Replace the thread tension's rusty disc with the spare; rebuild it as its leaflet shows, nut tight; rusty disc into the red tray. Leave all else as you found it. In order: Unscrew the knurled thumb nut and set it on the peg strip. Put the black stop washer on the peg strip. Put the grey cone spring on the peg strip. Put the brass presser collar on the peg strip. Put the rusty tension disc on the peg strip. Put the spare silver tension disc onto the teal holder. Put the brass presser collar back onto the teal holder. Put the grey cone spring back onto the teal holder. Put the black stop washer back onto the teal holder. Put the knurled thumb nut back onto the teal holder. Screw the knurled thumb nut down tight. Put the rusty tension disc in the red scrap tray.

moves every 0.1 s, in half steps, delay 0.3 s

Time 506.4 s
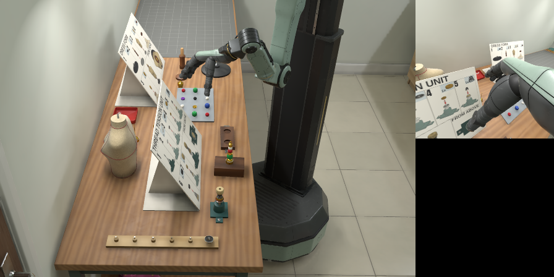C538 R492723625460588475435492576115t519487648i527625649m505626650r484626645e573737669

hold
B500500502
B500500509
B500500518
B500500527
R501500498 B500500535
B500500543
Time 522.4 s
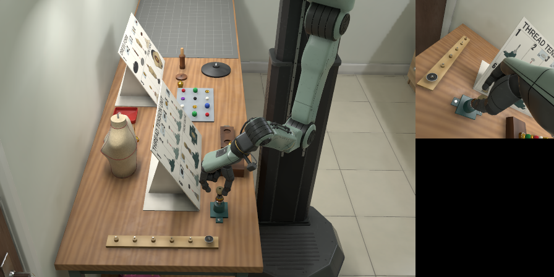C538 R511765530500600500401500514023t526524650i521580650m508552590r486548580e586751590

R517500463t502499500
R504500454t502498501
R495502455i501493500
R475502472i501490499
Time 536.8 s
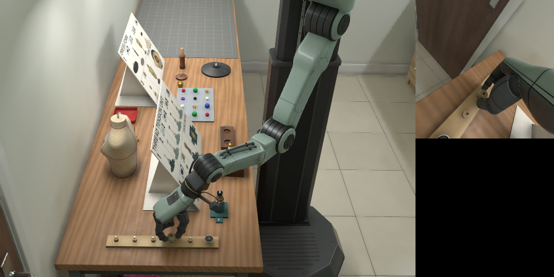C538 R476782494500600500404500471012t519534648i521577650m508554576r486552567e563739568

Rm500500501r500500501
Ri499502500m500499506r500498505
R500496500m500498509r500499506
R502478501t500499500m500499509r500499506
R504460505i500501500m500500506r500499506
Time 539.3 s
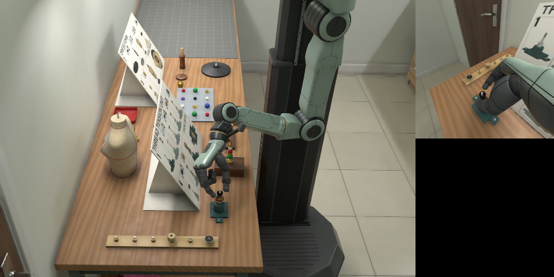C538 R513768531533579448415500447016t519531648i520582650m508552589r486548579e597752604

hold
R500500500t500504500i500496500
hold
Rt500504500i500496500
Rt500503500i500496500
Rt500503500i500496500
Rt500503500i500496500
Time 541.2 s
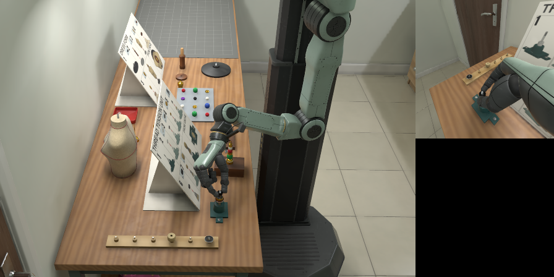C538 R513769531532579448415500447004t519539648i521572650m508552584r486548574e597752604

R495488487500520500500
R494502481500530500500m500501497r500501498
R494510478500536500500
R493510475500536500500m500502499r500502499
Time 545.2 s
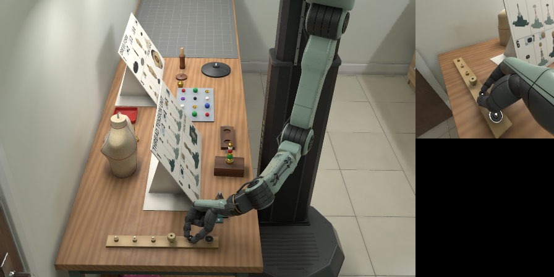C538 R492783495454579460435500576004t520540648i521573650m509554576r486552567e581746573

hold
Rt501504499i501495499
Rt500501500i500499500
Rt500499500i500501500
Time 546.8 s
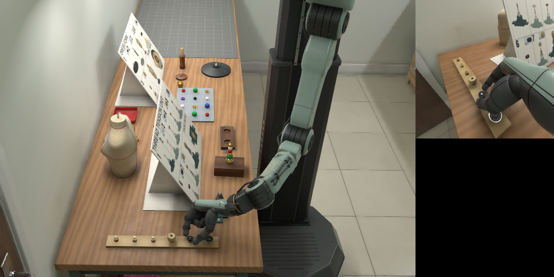C538 R492782496454579460435500576012t520534648i520579650m509553582r486550574e581746574

R538438554498508503500m500500502r500500501
R542440562499510502500
R545446567500510503500
R550462571500510503500
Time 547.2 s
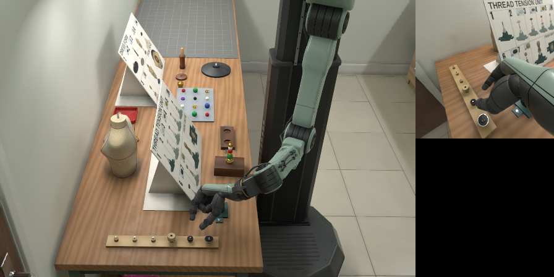C538 R498770503452578460437500578014t519533649i520580650m508552588r486549579e584748578

R554482576498510503500
R551498573498510503500
R543508563500508503500
R531518547502506501500
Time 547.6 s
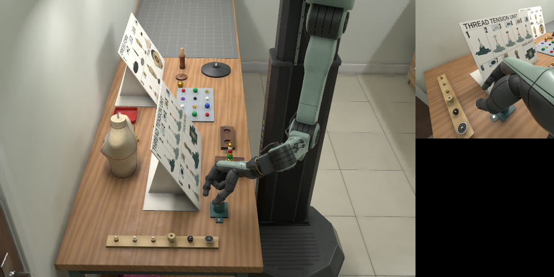C538 R509760519448577463443500582014t519533649i520580650m508552589r486549579e590751588

R513528527500504500500
R500536510
R494540498
R494536495
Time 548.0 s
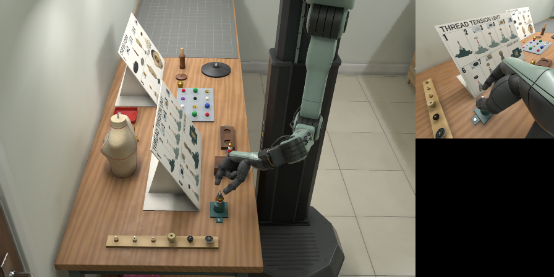C538 R517762531444575465447500585014t519533649i520580650m508552589r486549579e596752601

R494526495
R496514499
hold
hold
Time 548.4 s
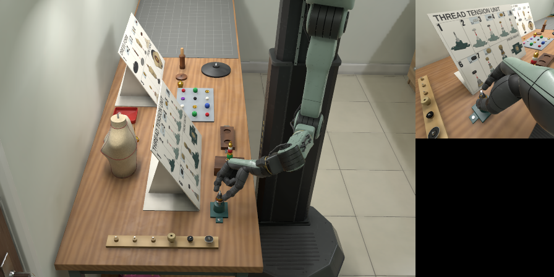C538 R516770531444576466447500585014t519533649i520580650m508552589r486549579e597752603

hold
Rt500505500i500495500
Rt500506500i500494500
Rt500506500i501493500
Rt500506500i501493500
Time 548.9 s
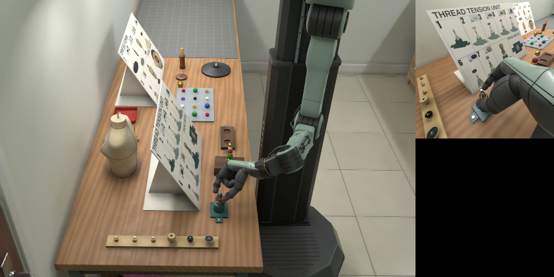C538 R515771531444576465447500585014t519533649i520579650m508552589r486549579e597752603

Rt500506500i501493500
Rt500504498i500496498
Rt501508497i501492497m500500497r500500497
Rt501510496i502490496m500500496
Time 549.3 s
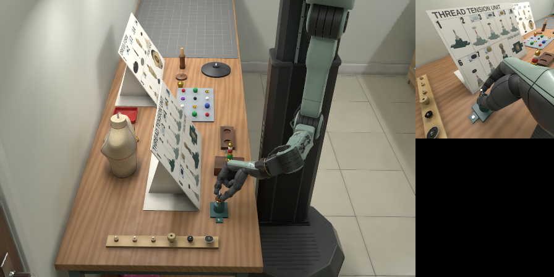C538 R515771531444576465447500585004t519539650i521573651m508552589r486549579e597752603

Rr500500496
Rt501511497m500500496r500500497
Ri501490497m500500496r500500497
Rm500500496r500500497
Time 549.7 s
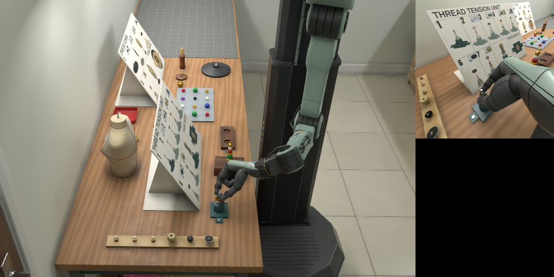C538 R515771531444576466447500585003t519540649i522571650m508552586r486549577e597752603

R500492500m500500496r500501497
R500478500m500500496r500501497
R500464500t502511497m500500496r500501497
R500460500
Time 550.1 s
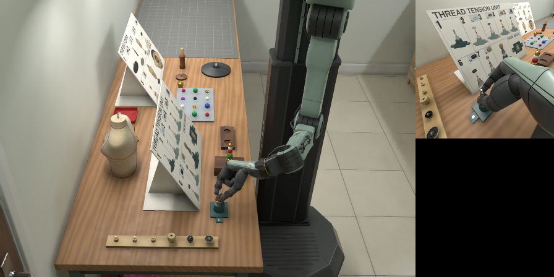C538 R515771531444576466447500585003t519540649i521571650m508553581r486549573e597752603

R497462493i502489497m500501498r500501498
R494464484
R488472469500498500500m500501499r500501498
R479478448500496500500
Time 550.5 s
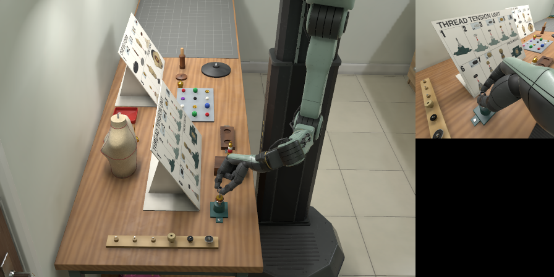C538 R515763531445576465447500585003t519540649i521571650m508553577r486550569e596752602

R467482429500496500500
R457484420500494500500
R442488424500492500500
R428494436500494500500
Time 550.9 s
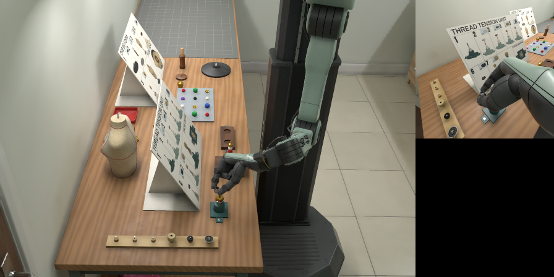C538 R512758522445576464446500584003t519540649i522571651m508554576r486551567e593752593

R416498449499494502500
R408504461499492502500
R403508467499492502500
R404510473499494502500
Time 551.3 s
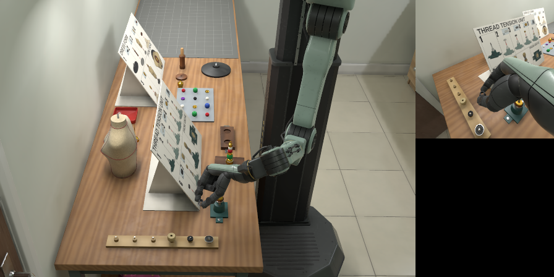C538 R498756506447576463442500582003t519540649i522571651m508554576r486551567e585748577

R405516478499494502500
R403524487498492499500
R405530498498492499500
R407538510499492502500
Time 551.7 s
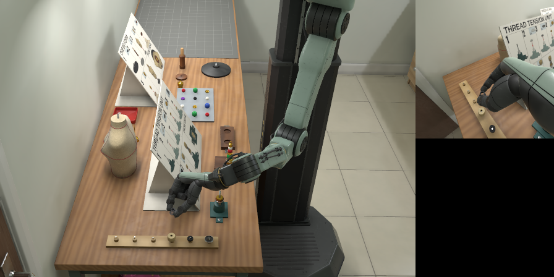C538 R476758498448576460438499579003t519540649i522571651m508554576r486551567e574743568

R413544519499494502500
R421546527499494502500
R437542529499494502500
R455532525
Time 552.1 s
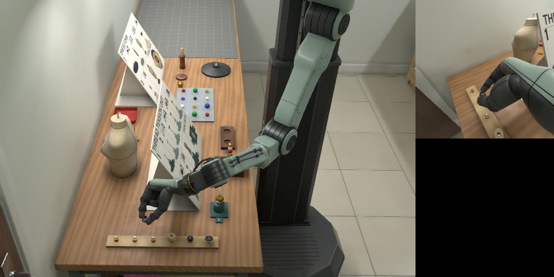C538 R455765498451576457434500575003t519540649i522571651m508554576r486551567e564739565

R476520517
R491510509
R500504503
hold
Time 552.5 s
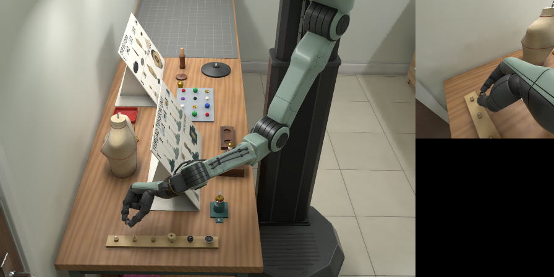C538 R442773503452576455431500573003t519540649i522571651m508554576r486551567e557736566

hold
R488504489500498500500
R476508475
R467510467
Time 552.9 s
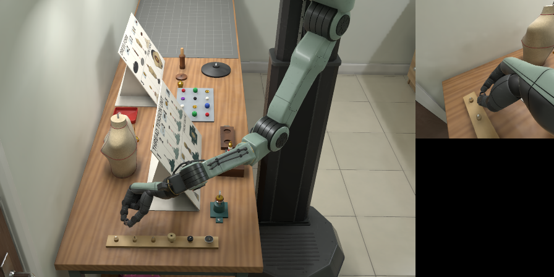C538 R442774503452575455431500573003t519540649i522571651m508554576r486551567e556736567

R467512467
R476514478t503511497
R490518490
R497518498
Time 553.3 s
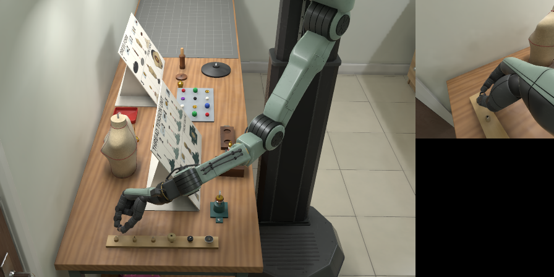C538 R436776498453575455431500572003t519540649i522571651m508554576r486551567e552732563

R500512500
R500510500
R500510500
R500506500
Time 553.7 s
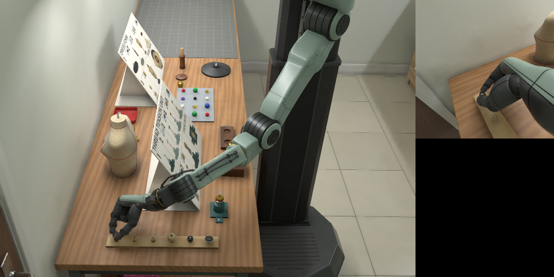C538 R434780496453575455431500572003t521540649i522571651m508554576r486551567e548728559

R502506501
R502508501
R500508500
hold
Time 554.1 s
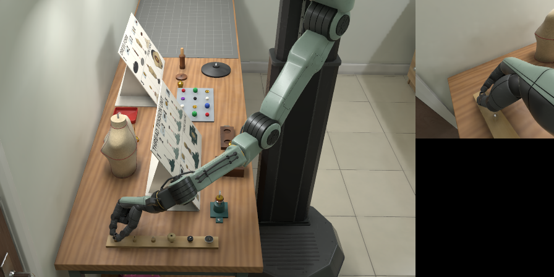C538 R434781496453575454431500572003t521540649i522571651m508554576r486551567e548727559

hold
hold
Rt501505499i501495499
Rt499500500i500499500
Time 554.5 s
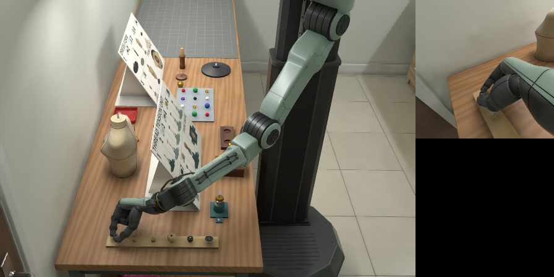C538 R434783496453575455431500572003t521540649i522571651m508554576r486551567e547727559

Rt500499500i500501500
hold
Rt501500500i500501500
Rt500499500
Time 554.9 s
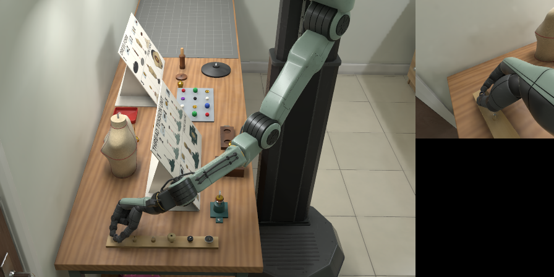C538 R434783496453575455431500572005t520539649i522572651m508554576r486551567e547727559

Rt500495499i499505499m500500501r500500501
Rt499491500i498510499m500501504r500498506
Rt499494500i498508499m500498508
Ri499504500m500499505r500499506
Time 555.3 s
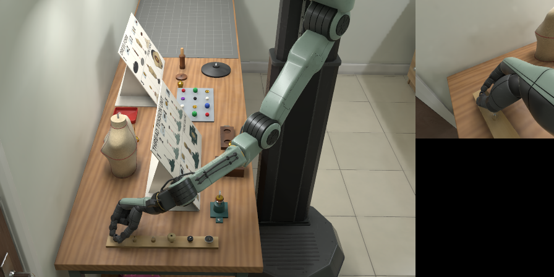C538 R434783496453575455431500572007t521537649i522573651m508554576r486551567e547727559

Rm500499507r500499507
Ri500499500m500500506
R503490502t500501500m500499504
R508472506m500500503r500500502
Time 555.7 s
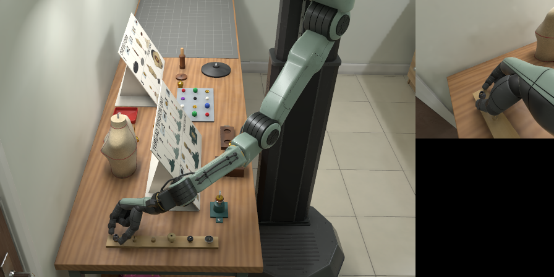C538 R434783496453575455431500572018t520531649i520582650m508553583r486549574e547727559

R521464508r500500501
R535466506500502500500
R555472505500504500500
R578476502500506500500
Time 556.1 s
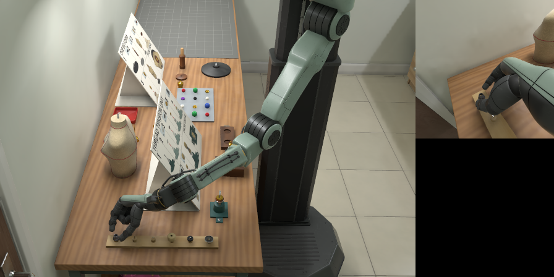C538 R435779496453575454431500572016t520531649i520582650m508552589r487548579e549729560

R595478502501506498500
R604476503501506498500
R604476506500506500500
R603478510500506500500
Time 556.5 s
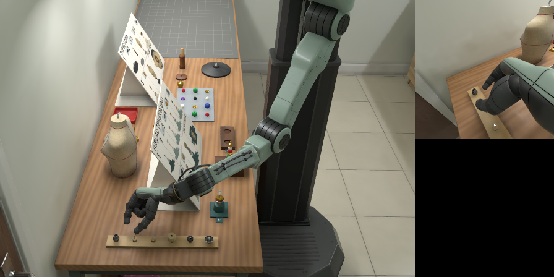C538 R449772498451575456433500574016t520531649i520582650m508552589r487548580e558736564

R602480519501508498500
R599482530501508498500
R595484539501506498500
R593488549501506498500
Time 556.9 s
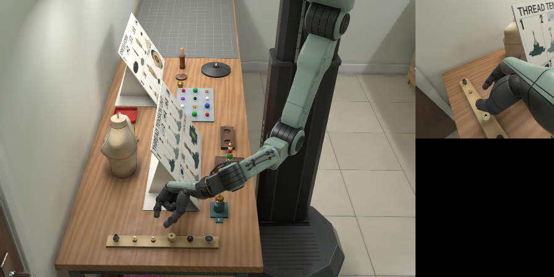C538 R473767500449576458437500578016t520531649i520582650m508552589r487548580e571743569

R587490557501508498500
R582492564501508498500
R579494569501506498500
R576494572503506500500
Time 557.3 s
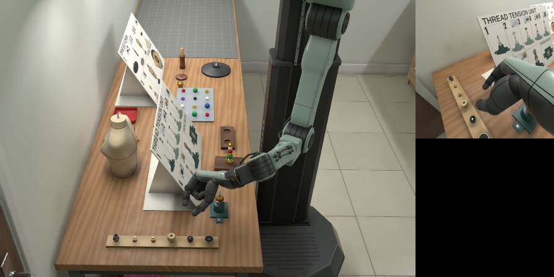C538 R494763510448576461441500581016t520531649i520582650m508552589r487548580e583748579

R568496566503508500500
R555502554
R535516537500504500500
R516532519
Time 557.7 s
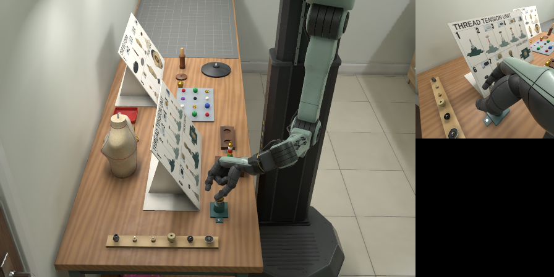C538 R511761525446576465445500584016t520531649i520582650m508552589r487548580e592752593

R501542506501502498500
R492546497
R490542493
R492528494
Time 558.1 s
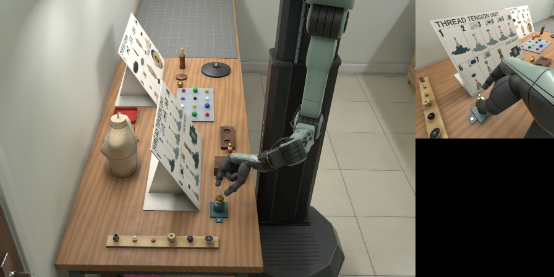C538 R517766532445576466447500585016t520531649i520582650m508552589r487548580e597752603

R497516498
hold
hold
hold
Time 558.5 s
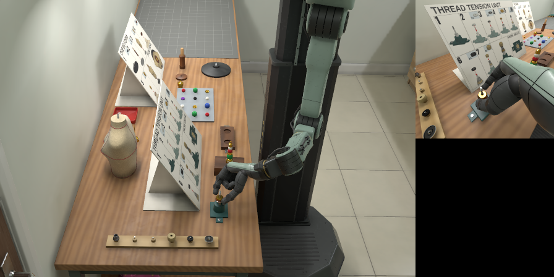C538 R515774531445577466448500585016t520531649i520582650m508552589r487548580e597752603

Rt500503500i500497500
Rt500505500i501496500
Ri501496500
Rt499504500i500496500
Rt500504500i500496500
Rt500501500i500499500
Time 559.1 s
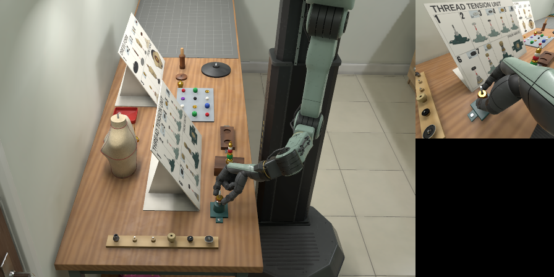C538 R515774531446577466447500585012t520534649i520579650m508552589r487548580e597752603

Rt501505498i501495498m500500498r500500498
Rt500505498m500499496r500500496
Rt500507499i500494499
Rt500506499m500500496r500500496
R500492500t500505499i500496499m500500496r500500497
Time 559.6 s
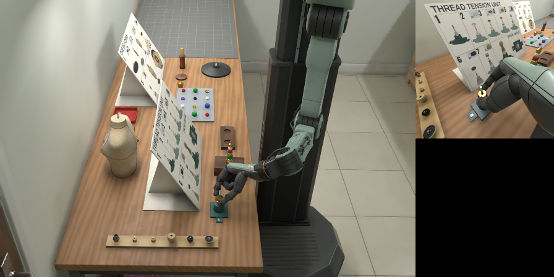C538 R515774531446577466447500585009t520537649i521576650m508552589r487548579e597752603

R500478500t500505499i501495499m500500496r500500497
R498466499t500504499i501496499m500500497r500501498
R500460500m500501498
R498460499r500501499
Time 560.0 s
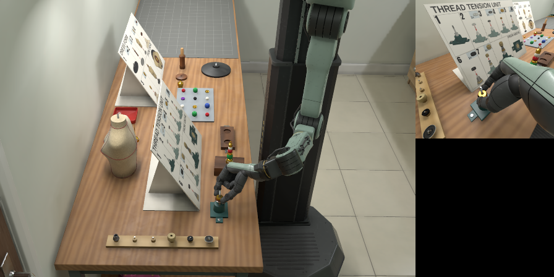C538 R516773531446577466447500585007t520538649i521575650m508552584r487548574e597752603

R495462496i500496499
R486474492
R472492480
R456508468500502500500
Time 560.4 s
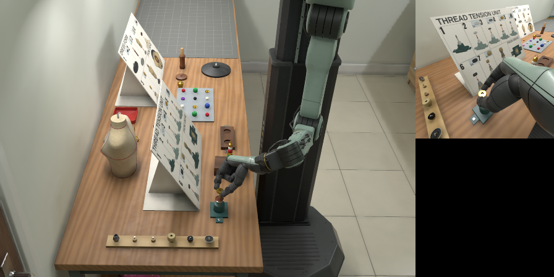C538 R515765531446577466447500585007t520538649i521576650m508553580r487550572e596752601

R440518457
R429524449499502502500
R424526445499502502500t501506499i501494499
R422524444500504500500t501507498i501493498m500501498r500501498
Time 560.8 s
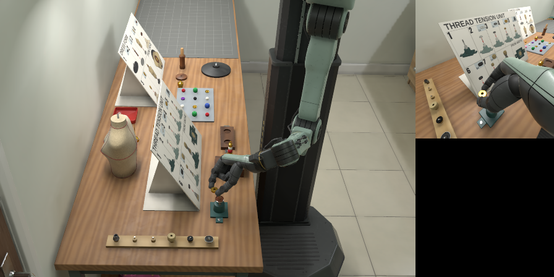C538 R509763527446577467448500585007t520538649i521576650m508553580r486550571e593752594

R422524444t501508498i501492498m500501497
R425524444t501509498i501491498r500501497
R428524446499502502500t501510497i501491497m500500498r500501498
R438520456
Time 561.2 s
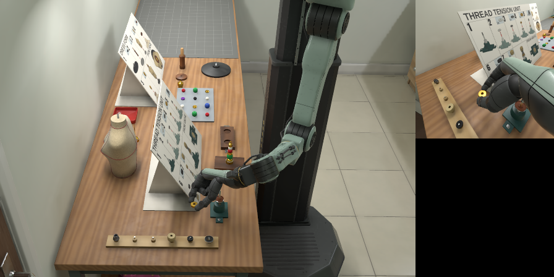C538 R492768515445577468450500587007t520538649i521575650m508553580r486550571e584749580

R456514468m500500499
R474506481
R490502493
Rt500507498i501492498m500500499r500500499
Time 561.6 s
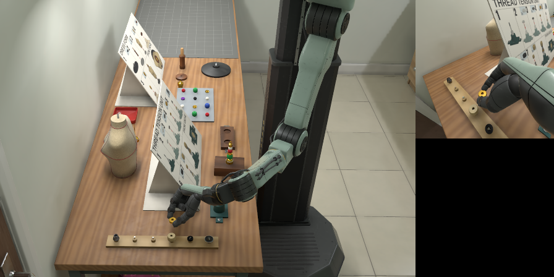C538 R477774503444577469451500587007t520538648i521575650m509554577r486552568e573743567

Rt500504499i500495499
Rt500503499i500496499m500500502r500499502
R492502494m500499503r500499503
R478506486m500499504r500499503
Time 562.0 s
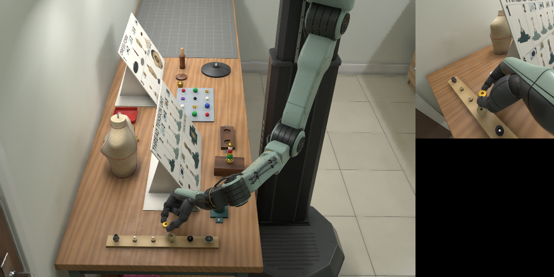C538 R473775501444577469451500587007t520538648i521575650m509554576r486552568e571741565

R465508480
R458510477t501505499r500500501
R465514480t501506499i501495499
R479518488t501507499i501494499m500501499r500500499
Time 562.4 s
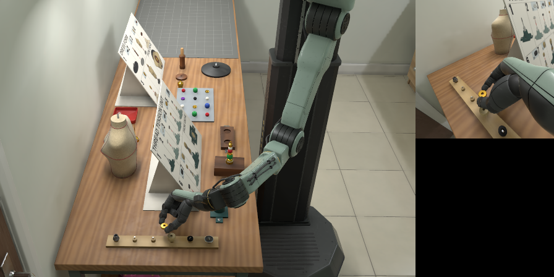C538 R471775499444576468451500587007t519537648i521575650m509553579r486550570e569740563

R494518495t501508498i501492498m500501498r500501498
R498514499t501508498i501491498m500501497r500501497
R500512500t501507498i501492498
R500508500t501504499i501495499
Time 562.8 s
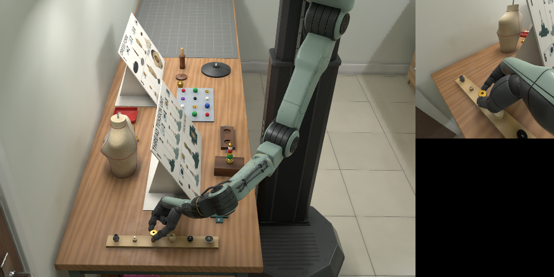C538 R463779495444577469451500587007t520538648i521576650m509553580r486550571e564735558

R500508500t501503499i501496499m500500501r500499502
R502506501m499499503
R502506501t500504499r500499503
R500508500i500496499
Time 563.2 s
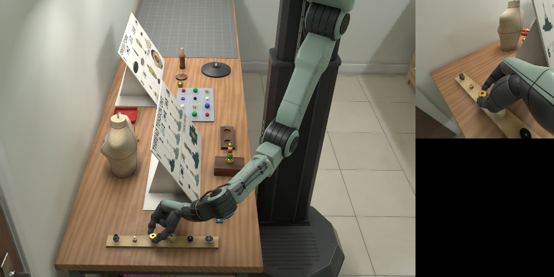C538 R463782495444576468451500587007t520538648i521575650m509554577r486551568e564735557

R500506500
hold
hold
R500502500t500503499i500497499m500500501
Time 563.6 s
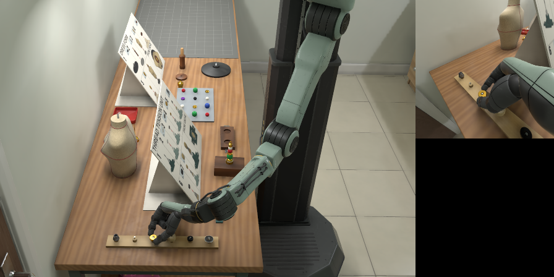C538 R463783495444576468451500587007t520537648i521575650m508553579r487550571e564735557

Rt500501500i500499500
R500500500t500499500i500501500m500500499
Rm500500499
Rt500499500i500501500
Rt500499500i500501500
Rt500497500i499503500
Rt500494500i499506500m500500503r500499502
